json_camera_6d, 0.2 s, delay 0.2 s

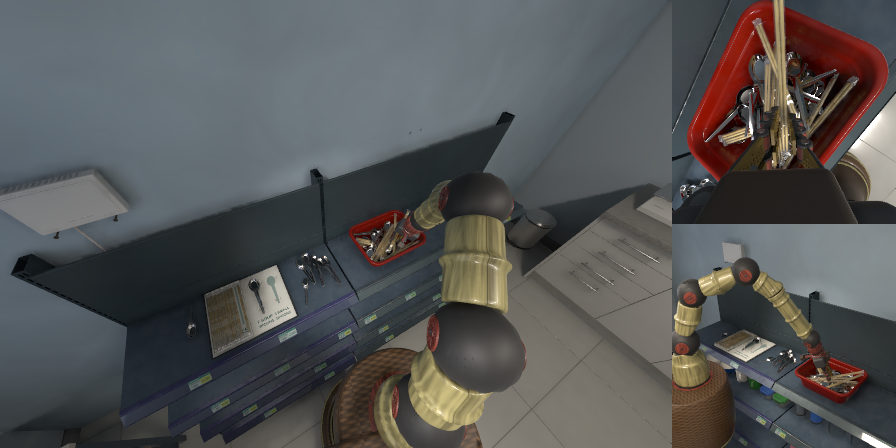R 285 69 1071, -9 30 95, 86 50 -8, 12. Base. Camera 957, 0 -66 -75
{"arm": {"position": [0.285, 0.069, 1.071], "rotation": [0.494, -0.813, 0.308, 0.865, 0.497, -0.076], "gripper": 0.012}, "base": [0.000, 0.000, 0.000]}

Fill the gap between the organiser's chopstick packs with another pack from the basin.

{"arm": {"position": [0.279, 0.053, 1.046], "rotation": [0.509, -0.700, 0.501, 0.860, 0.436, -0.264], "gripper": 0.000}, "base": [0.000, 0.000, 0.000]}
